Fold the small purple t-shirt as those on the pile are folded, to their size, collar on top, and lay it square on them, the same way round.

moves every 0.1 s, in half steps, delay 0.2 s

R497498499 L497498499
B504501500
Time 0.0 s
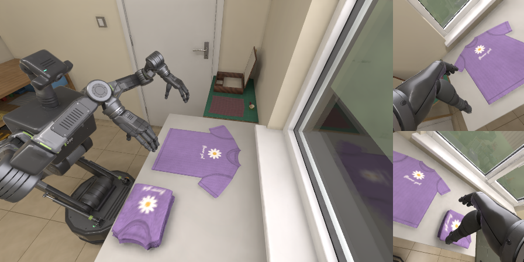C542 R450621367500600500596500471096t515488623i521606624m504606625r487607622l472604602e384598312 L473633463500600500404500528096t515512623i521394624m504394625r487393622l472396602e415629524

B515505500
B528510500
L508504499 B540513499
B548516499
B550517500
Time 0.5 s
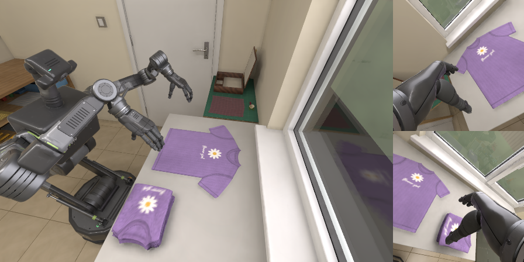C542 R460620367500600500596500471096t515488623i521606624m504606625r487607622l472604602e395598312 L483632463500600500404500528096t515512623i521394624m504394625r487393622l472396602e426629525

B548516500
B541513499
B529509499
B516505500
hold
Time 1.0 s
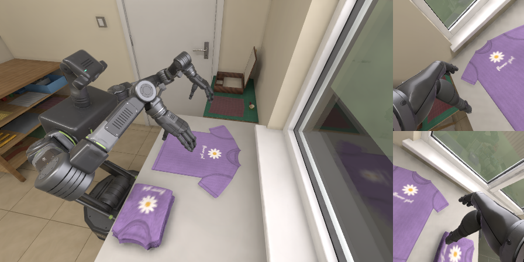C542 R486621368499600500596501471096t515488623i521606624m504606625r487607622l472604602e419598312 L509633463499600500404499529096t515512623i521394624m504394625r487393622l472396602e451629525

hold
hold
hold
hold
hold
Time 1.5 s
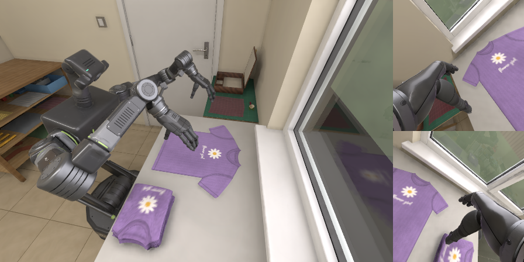C542 R486620368500600500596500471096t515488623i521606624m504606625r487607622l472604602e420598312 L509632464500600500404500529096t515512623i521394624m504394625r487393622l472396602e452629525

hold
hold
hold
hold
R495500502500502500500t500502501i500498501m500497500r500497500l500498501 L501498487500504500500t500498501i500502501m500503500r500503500l500502501
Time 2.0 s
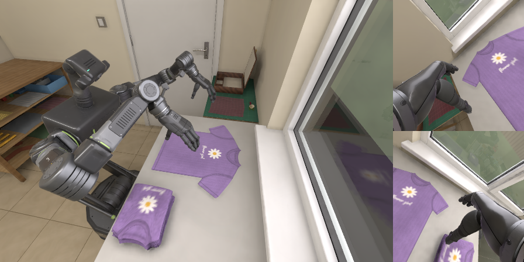C542 R487620368500600500596500471096t515488623i521606624m504606625r487607622l472604602e420598312 L510632464500600500404500529096t515512623i521394624m504394625r487393622l472396602e452629525

R487504506500506500500t500508501i500492501m500492500r500492500l500494503 L502498471500508500500t500492501i500508501m500508500r500509500l500506503
R480508509500510500500t500511501i500489501m500488500r500488500l500492504 L507498451500514500500t500489501i500511501m500512500r500512500l500508504
R475512513500514500500t500512500i500487500m500488500r500488500 L509500437500520500500t500488500i500513500m500512500r500512500
R471516517500518500500t500512500i500489500m500488500r500488500l501495502e501484513 L510504423500524500500t500488500i500511500m500512500r500512500l500505502
R469520520500520500500t500513500i500488500m500488500r500488500l501493503e494474511 L512508418500524500500t500487500i500512500m500512500r500512500l501507503
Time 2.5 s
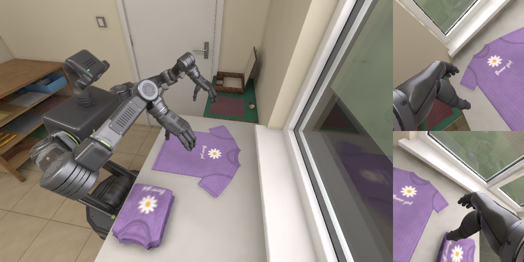C542 R483623370500600500593500464080t515499624i521594625m504595625r488595622l472597606e421598313 L512633454499600500408499538080t515501624i521406625m504405625r488405622l472403606e458629520

R468522521500522500500t500514500i500488500m500488500r500488500l500488503e492466517 L513508416499526498500t500497500i500501500m500501500r500506500l501509503
R469524518500522500500t500506500i500494500r500493500l500490502e492468517 L512510418499526498500t500486500i500506500m500503500r500505500l500510502
R469526518500520500500t500511499i500495499m500498499r500495500l500491500e497470523 L511514421499526498500t500498500i500502500m500502500r500502500l500503501
R469528518500520500500t500499500i500498500m500498500r500498500l500500499e504480524 L510518419499526498500t500496500i500505500m500505500r500503500l500504500
R469530520500522500500t500503500i500497500m500496500r500497500l500496500 L509518422499526498500m500505500r500502500
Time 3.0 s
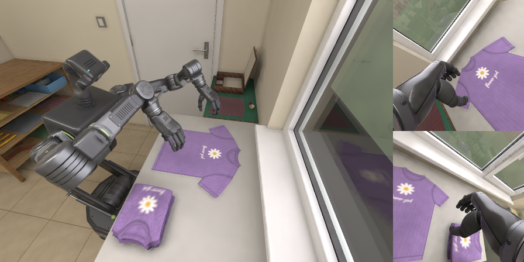C542 R476630375500600500585500447050t515515624i521579625m504580625r488580622l473583609e419590318 L516636433499600500419499559054t515486624i521417626m504415625r488417622l472415610e467630506

R471532517500522500500t501514498i500491499m500494499 L508520424500526500500t501484498i500508499m500503499
R471534519500522500500t500501500i500498500m500499500r500498500 L508522424500526500500t499500500i500501500m500502500l500499499
R472536517500522500500t500509499i500495500m500497500 L507524427499524498500t500503500l500500499
R472536517500522500500t499493501i500504501m500501501 L506526430499524498500
R472536517500522500500 L506526430499524498500
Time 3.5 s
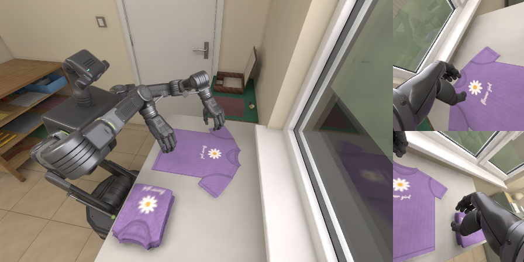C542 R468639380501600500572500431038t515522624i521573625m504576625r488577622l472579609e423589324 L519643412499600500436499577048t515483624i521421625m504419625r488419622l473417609e473633491

R472538517501522502500 L507528431499524498500t500501500
R473540518501522502500 L505528432500526500500l500500501
R475540518500522500500 L504528435500526500500
R475542518500522500500 L504530435499524498500
R474542516500522500500 L503534437499524498500
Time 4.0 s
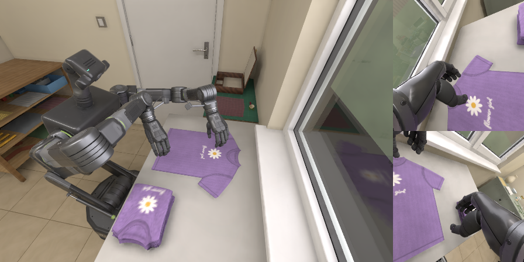C542 R462650385500600500556500417043t515518624i521576626m504576625r488577622l472579609e428591331 L521651394499600501456499590051t515486624i521420626m504420625r488419622l473417609e476635476

R474544516500522500500 L501538438499524498500
R476548515500524500500 L502542440499524498500e499508444
R478552514500524500500 L502548445500524500500e497508443
R479556516500522500500 L502554445500522500500e493512440
R479556516500522500500e520528531 L501558447499522498500e488516438
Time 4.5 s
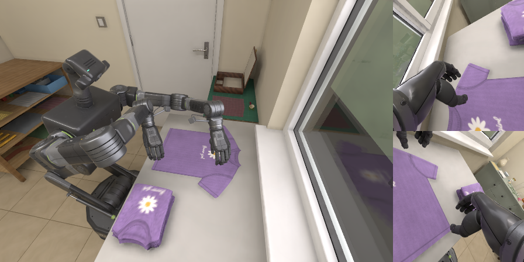C542 R456663389500600500537500407044t515518624i521576626m504576625r488577622l472579609e434597339 L523662378500600500477500597051t515486624i521420626m504420625r488419622l473417610e476638460

R481552513500522500500e518526527 L500554454499520498500e487514440
R483546510500520500500 L497550460500518500500e483510442
R488536507501514502500 L498538470500514500500e486506454
R492524506501508502500e511532504 L497524479499510498500e490500467
R495512502500504500500e508526499 L499510492
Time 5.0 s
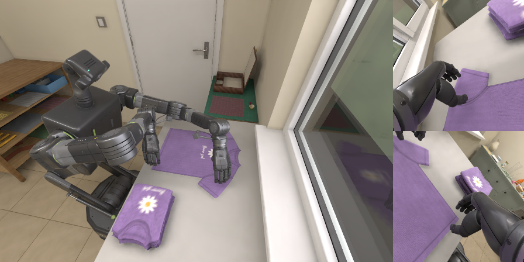C542 R451677392500600500519500402044t515518624i521576626m504576625r488577622l472579609e439604345 L524677366499600500494499600051t515486624i521420626m504420625r488419622l473417610e473641445

L497502499
hold
R498496501
hold
hold
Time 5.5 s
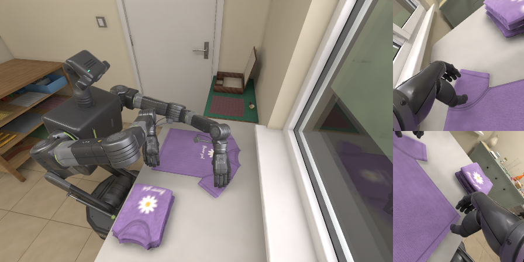C542 R451678393500600500518500402044t515518624i521576626m504576625r488577622l472579609e440608345 L524678365500600500496500600051t515486624i521420626m504420625r488419622l473417610e472641444

L496496500
R496496500
L496496502
L496496502
R500498500
hold
R498502501 L498502501
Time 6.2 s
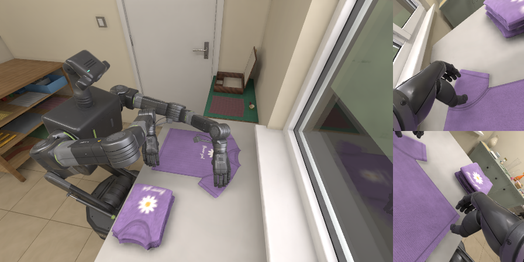C542 R451678393500600500518500402044t515518624i521576626m504576625r488577622l472579609e440607345 L523678365500600500496500600051t515486624i521420626m504420625r488419622l473417610e472641444

R499510503 L497510499
R502516505 L499516498
R504516505 L499518498
R503514503 L498514501498500501500
R501508502 L498510501
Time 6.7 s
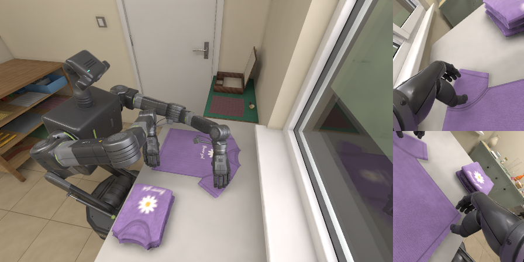C542 R451681394500600500518500402044t515518624i521576626m504576625r488577622l472579609e440609347 L524681365500600500496500600051t515486624i521420626m504420625r488419622l473417610e472643444

R498504501 L498504501
R496504502 L496504500
R497504499 L496504502
R497504499 L498504501
R498504501 L498504501
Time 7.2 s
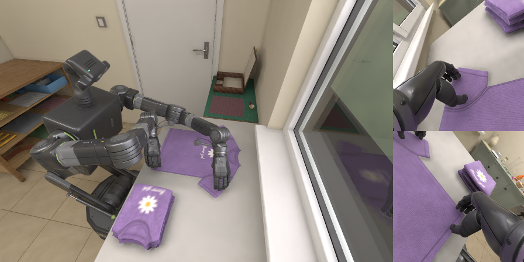C542 R452683394500600500518500402044t515518624i521576626m504576625r488577622l472579609e441611347 L524684365500600499496501600051t515486624i521420626m504420625r488419622l473417610e472644444

R498504501 L497504499
R500504500 L498504501
R497504499 L496504500
R497504499 L496504500
R497502499 L498506501
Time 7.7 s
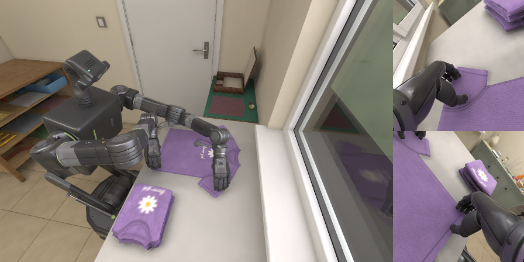C542 R452685394500600500518500402044t515518624i521576626m504576625r488577622l472579609e441612347 L524685365500600499496501600051t515486624i521420626m504420625r488419622l473417610e472645444

R498502501 L498506501
R500504500
R500504500
hold
Rt501500500 L498506501
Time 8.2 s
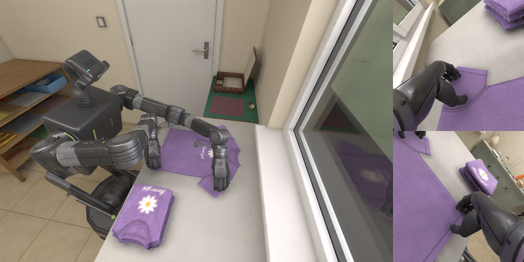C542 R452686394500600500518500402043t514518624i521576626m504576625r488577622l472579609e441612348 L524686365500600499496501600051t515487624i521420625m504420625r488419622l473417610e471645443

hold
Rt501499500
Rt501504500i500494500m500495500r500495500l500496500 Lt500495500i500505500m500505500r500505500l500503500
hold
Rm500495500r500495500l500496500 Li500505500m500505500r500505500l500503500
Rt500504500i500494500m500495500r500495500l500495500 Lt500496500i500505500m500505500r500505500l500503500
R497502499t500504500i500494500m500495500r500495500 Lt500496500i500505500m500505500r500505500l500503500
Ri500494500m500495500r500495500l500495500 Lt500496500i500505500m500505500r500505500l500503500
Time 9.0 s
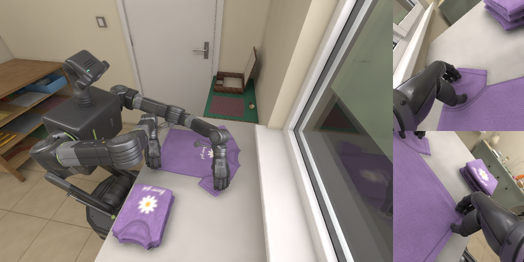C542 R452686394500600500518500402035t515520624i521571626m504570625r488571622l472574609e441612347 L524686365500600499496501600044t515484624i521425626m504425625r488425622l473421610e471645443

Rt500504500i500494500m500495500r500495500l500495500 L496504502t500495500i500505500m500504500r500505500l500503500
Rt500504500i500494500m500495500r500495500l500495500 Lt500495500i500506500m500504500r500505500l500503500
Rt500505500i500493499m500495500r500495500l500495500 Lt500495500i500506500m500504500r500505500l500503500
Rt500505500i500493499m500495500r500495500l500495500 L498506501t500495500i500506500m500504500r500505500l500504500
Rt500505500i500494500m500495500r500495500l500494500 Lt500495500i500506500m500504500r500505500
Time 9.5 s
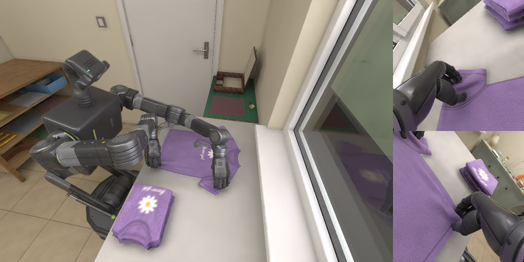C542 R452686394500600500518500402022t515525624i521562626m504562625r488563622l472566609e441612347 L524686365500600499496501600032t515480624i521433626m504432625r488433622l473426610e472645444

Rt501505500i500495500m500495500r500495500l500494500 Lt500494500i500506500m500504500r500505500l500504500
Rt500506500i500495500m500495500r500494500l500494500 Lt500494500i500506500m500504501r500505500l500505500
R497504499t500506500i500494500m500495500r500494500l500494500 Lt500494500i500506500m500504501r500505500
Rt500506500i500494500m500495500r500494500l501494500 Lt500494500i500506500m500505500r500505500l500505500
Rt500506500i500493499m500495500r500494500l501494500 L498506501t499493500i500506500m500506500r500505500l500506500
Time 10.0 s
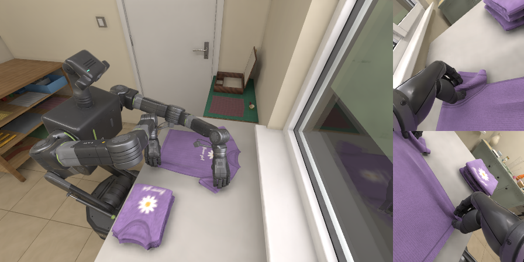C542 R452686394500600500518500402009t515531625i521554626m504555625r488554622l472557609e441612347 L524686365500600499496501600019t516474625i521441626m504439626r488441622l473433610e472645443

Rt500507500i500494498m500495500r500494500l501494500 Lt499493500i500506500m500505500r500505500l500506500
Rt500508500m500495500 Lt499493499i500507499m500505500r500505500l500506500
R499504498t501512497i499494498m500497499 Lt499492499i500507498m500505500r500506500l500506500
Rt503530488i498484493m501492496 L497504499t499492499m500505500r500506500l500506500
R497504497t506544475i497475487m501487492 L497504499t499498499m500505500l500506500
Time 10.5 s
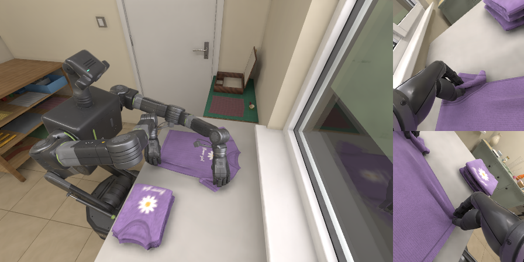C542 R452685394500600500518500402000t515535626i521550626m504550626r488547622l473549610e441612347 L524686365500600499496501600004t516468625i521451625m504447625r488448622l472441610e471645443

R497502499t507547471i497473485m501486492 Lm500505500l500506499
R497502499 Lt501480493i499509496m500504497l500506499
Rt507546472 L498506501t504464484i498517492m500507495
R497504499t507546472 Lt506453474i497523487m501509493
Rt507547472m501485492
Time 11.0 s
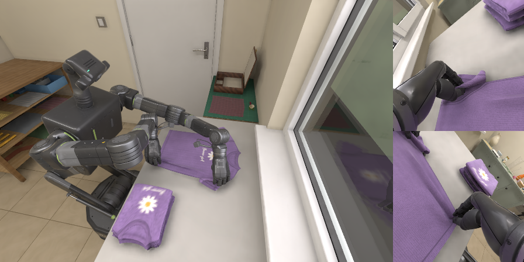C542 R452685394500600500518500402000t515537625i521549625m504550626r488547622l473549610e441612347 L524686365500600500496500600000t516465624i521451625m504452624r488453622l472450609e472645443

Li497526486m502508495
Lt506456474m502508496
hold
L497506499i496527485m501509495
hold
